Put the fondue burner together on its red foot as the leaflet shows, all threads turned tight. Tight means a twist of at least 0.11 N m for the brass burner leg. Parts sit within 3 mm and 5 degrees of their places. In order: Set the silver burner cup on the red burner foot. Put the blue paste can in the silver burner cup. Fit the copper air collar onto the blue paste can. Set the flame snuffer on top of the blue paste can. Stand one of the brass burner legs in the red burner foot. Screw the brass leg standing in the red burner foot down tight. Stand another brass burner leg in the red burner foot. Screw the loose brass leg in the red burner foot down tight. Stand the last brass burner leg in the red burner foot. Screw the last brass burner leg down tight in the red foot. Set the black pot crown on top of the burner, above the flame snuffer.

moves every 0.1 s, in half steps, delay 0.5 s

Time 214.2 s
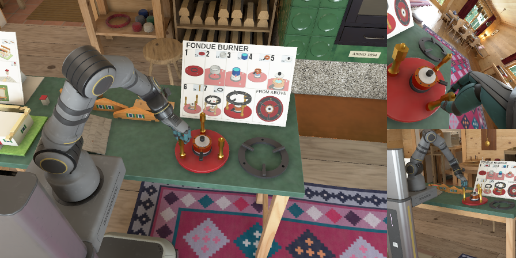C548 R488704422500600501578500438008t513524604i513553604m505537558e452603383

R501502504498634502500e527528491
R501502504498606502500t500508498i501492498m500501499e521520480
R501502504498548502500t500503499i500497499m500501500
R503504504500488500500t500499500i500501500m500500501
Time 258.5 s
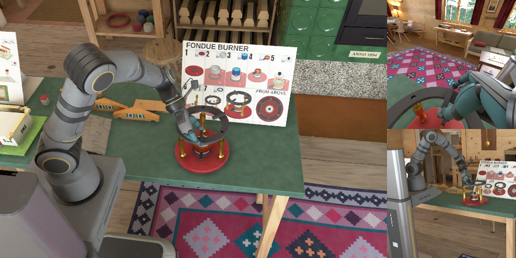C548 R504691414558581507495512401030t512510605i512566605m506538553e450602385

hold
hold
hold
hold
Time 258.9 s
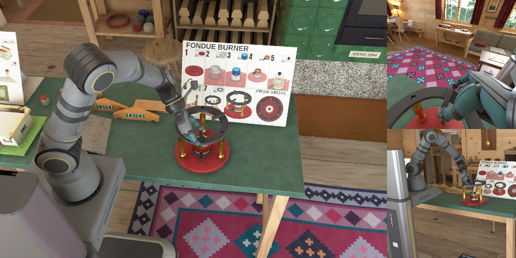C548 R504691414558581507495512401030t512510605i512566605m506538553e450602385

hold
R502504502
R502508502
R504512501
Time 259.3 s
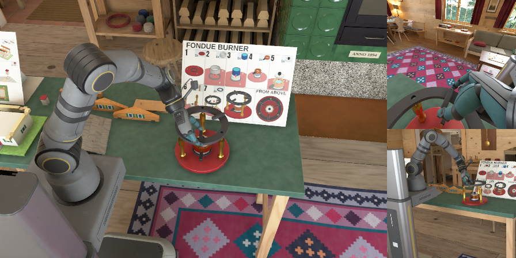C548 R504691414558581507495512401030t512510605i512566605m506538553e450602385

R504514501502498500500
R504514501
R502516502
R500516502
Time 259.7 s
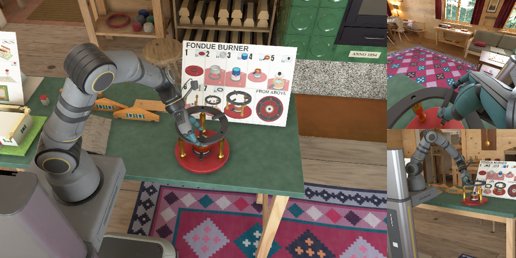C548 R504691414558581507495512401030t512510605i512566605m506538553e450602385

R501516504
R502516502
R502516502
R502516502
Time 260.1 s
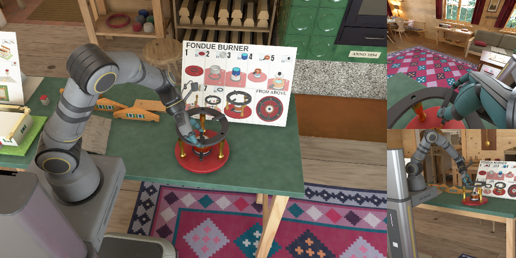C548 R505693414558581507496512401030t512510605i512566605m506538553e451603385

R502516502
R502516502
R502516502
R502514502
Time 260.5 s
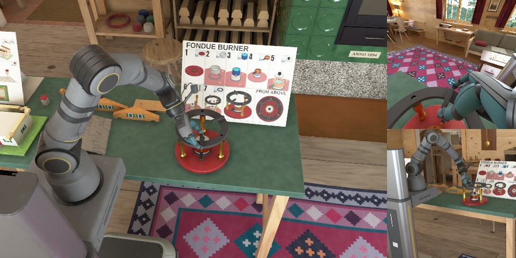C548 R504695414558581508496512401030t512510605i512566605m506538553e452604386

hold
hold
hold
R502502502
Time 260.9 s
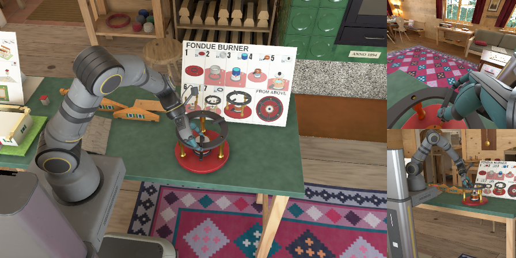C548 R504698414558581508496512401030t512510605i512566605m506538553e454605387

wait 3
R504504501500500500500t504522496i502478495
Rt502509499i501491499
Rt500499500i500501500
Rt500499500
Rt500499500i500502500
Rt500498500i500502500
Rt500496500i500504500
R502504502t500496500i500505500m500499504
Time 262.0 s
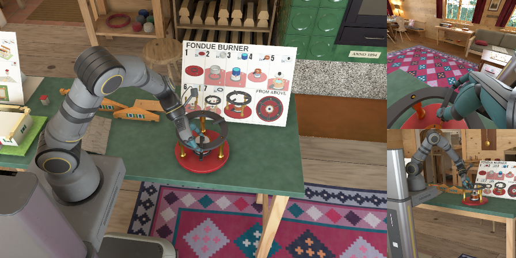C548 R504698414558581508497512401032t513509605i513567605m506538553e454605387

Rt500498500m500500505
Rm500500505
Rm500500505
hold
Rm500499503
Rt500501500
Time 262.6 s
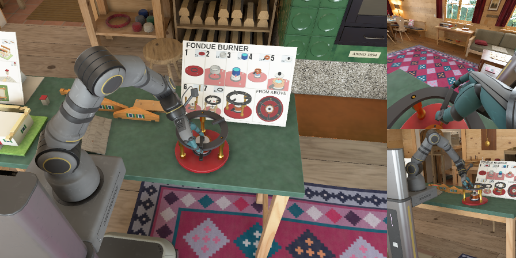C548 R505699414558581508497512401038t512504605i512572605m506538554e454605387

hold
hold
hold
hold
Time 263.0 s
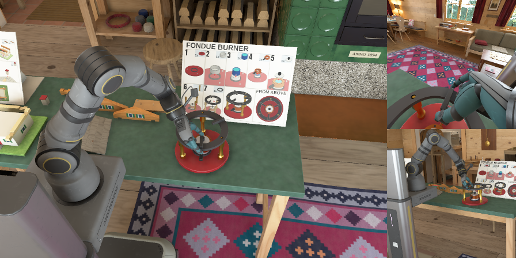C548 R505699414558581508497512401040t512504605i512574605m506537560e454605387

hold
R500502502
hold
hold
R502504502
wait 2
R502480502t500499500i500502500
R498454500500502502500t500497500i500503500
R489426494498506502500t500496500i500504500
R477412486496514503500
R461414479493526503500t500495500i500504500
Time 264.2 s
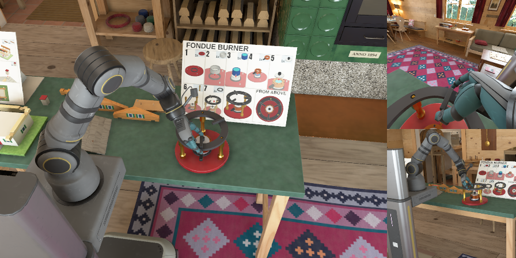C548 R504699414558581508497512401038t512504605i512574605m506537562e454605387

R450424473489538504500t500497500
R439436469487546505500t500495500i500504500
R437444467487548505500
R439450469487544505500t500496500i500503500
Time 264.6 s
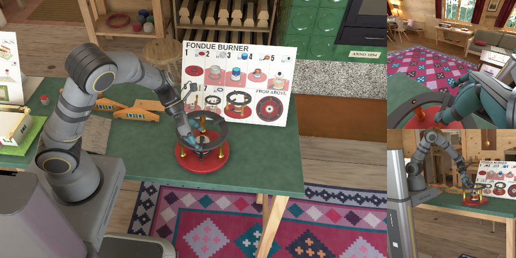C548 R503691414558581507495512401043t512502605i512578605m506537562e450603386

R446458472489538504500i500503500
R459468477491530504500
R472480483492522502500
R486488490496514501500
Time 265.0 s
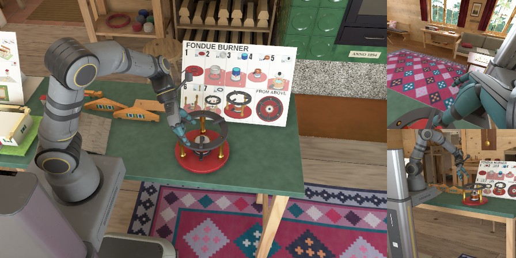C548 R495679409556582492477507403051t512496605i512582605m506537562e442598384

hold
hold
hold
hold
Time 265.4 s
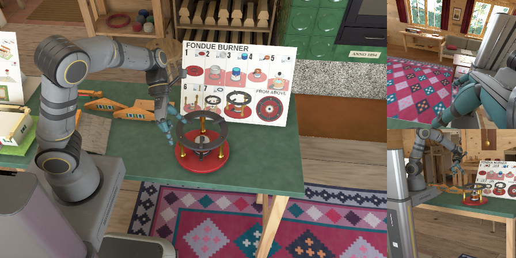C548 R487672404552582477458501409055t512493604i512585605m506537562e437596384

hold
hold
hold
hold
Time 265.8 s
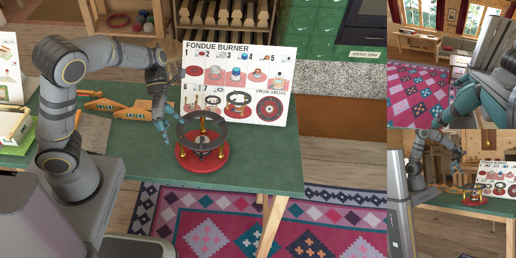C548 R485671403551582474454500411055t512493604i512584605m506537562e436596384

hold
hold
hold
hold
